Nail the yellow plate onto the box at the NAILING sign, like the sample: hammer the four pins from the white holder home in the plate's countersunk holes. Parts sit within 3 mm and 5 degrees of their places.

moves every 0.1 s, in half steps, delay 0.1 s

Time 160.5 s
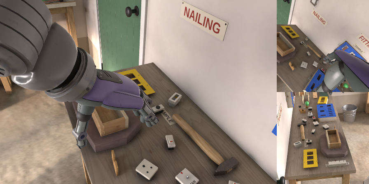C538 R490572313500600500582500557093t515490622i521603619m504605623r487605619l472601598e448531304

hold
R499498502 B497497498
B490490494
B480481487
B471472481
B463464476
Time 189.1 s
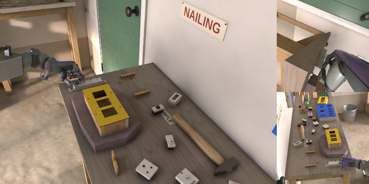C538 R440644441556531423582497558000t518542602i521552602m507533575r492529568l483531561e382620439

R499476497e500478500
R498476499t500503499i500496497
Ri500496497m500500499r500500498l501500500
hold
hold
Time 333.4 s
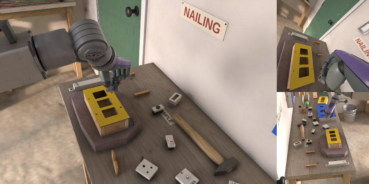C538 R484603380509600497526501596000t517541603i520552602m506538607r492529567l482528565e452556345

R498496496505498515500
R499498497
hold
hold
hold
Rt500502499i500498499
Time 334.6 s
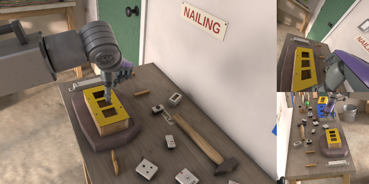C538 R484602380500600500525500597055t515497623i515599620m506536589r492530572l482530568e457556344

Rt500495499r500501503
Rr499501503l501501501
Rl501501501
R499488497r500500502e501490498
R499472497l501501501e501474498
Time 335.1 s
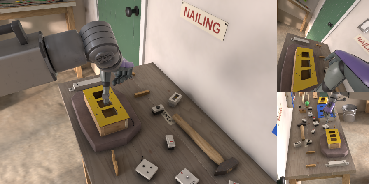C538 R484602380500600500525500597065t515490622i515604618m506536587r491532576l482531570e457556344

R498454499r500500501e501456498
R498444499l500501501e500446500
R498438499e501442498
R499448497e500450500
R498456499e498456499
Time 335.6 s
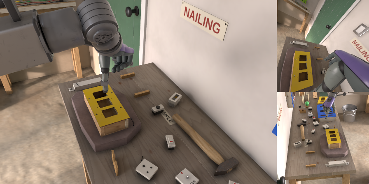C538 R484590380500600500525500597065t515490622i515604618m506536587r491532578l481532571e457545344

R498464499e501464498
hold
hold
R499500497
hold
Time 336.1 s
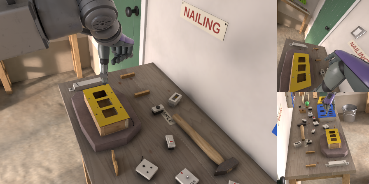C538 R484585380500600500525500597065t515490622i515604618m506536587r491532578l481532571e457539344

hold
hold
B502497500
B508488500
B517474499
B525461499
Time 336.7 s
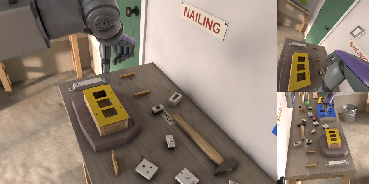C538 R486584378500600499525501597065t515490622i515604618m506536587r491532578l481532571e459538343

R506500494502500501500 B529455499
B529455499
B524462499
B517473500
B508487500
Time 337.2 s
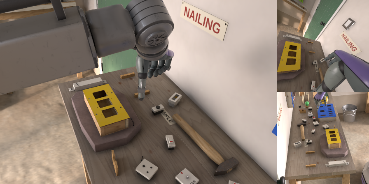C538 R509585364499600500525500597065t515490622i515604618m506536587r491532578l481532571e480538329

hold
hold
hold
hold
hold
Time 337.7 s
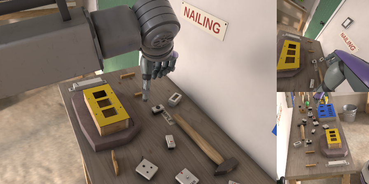C538 R510584363500600500525500597065t515490622i515604618m506536587r491532578l481532571e483538327

hold
hold
R498506496500492500500t500504500i500497501
R497518493500482500500t500507500i500494502
R497530491500472500500t500510500i500491503
R497536491500466500500t500511500i500490503
